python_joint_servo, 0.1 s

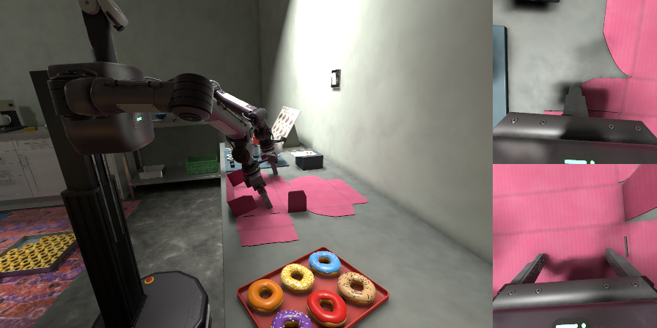R joints 88 14 -117 84 -54 -20 -24, 557 -33 18, 38 2 -93, 5 -100 0, 110. L joints 90 30 -119 68 -52 0 -45, 634 231 22, 26 1 -97, 5 -100 0, 0. Torso joints 732. Base. Camera 470 -850 431, 2 95 -31, 100 -4 -6
right.servo_j([1.540, 0.245, -2.034, 1.463, -0.944, -0.341, -0.420])
right.gripper.move(0.110)
left.servo_j([1.566, 0.523, -2.071, 1.187, -0.907, -0.007, -0.793])
left.gripper.move(0.000)
torso.move(0.732)
base.move(0.000, 0.000, 0.000)

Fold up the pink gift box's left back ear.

right.servo_j([1.520, 0.236, -2.045, 1.437, -0.922, -0.336, -0.435])
left.servo_j([1.539, 0.498, -2.071, 1.154, -0.891, -0.008, -0.793])
torso.move(0.731)
